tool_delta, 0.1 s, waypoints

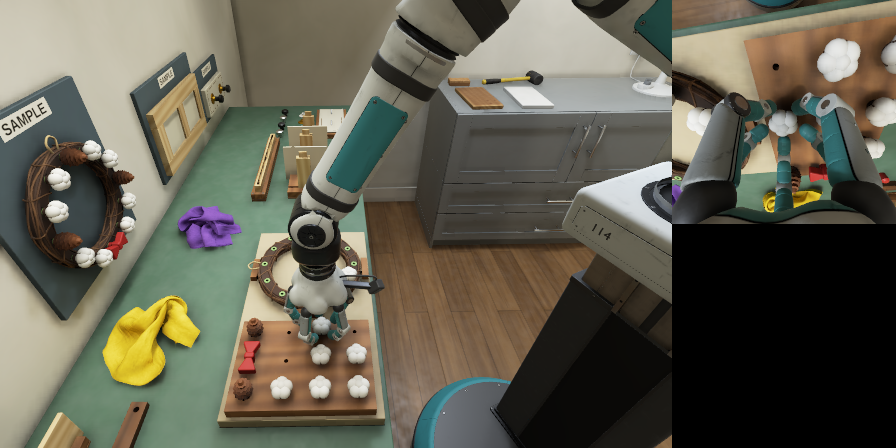R -34 575 415, 0 100 0, -87 0 -48, 41, tips 0 -29 147, 27 -9 147, 17 23 147, -17 23 147, -27 -9 146. Base. Camera 649, -1 62 78, 100 1 0

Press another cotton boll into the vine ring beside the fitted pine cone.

R500500503500499499490t500505500i495502500m497496500r503496500l504501500 B500500500
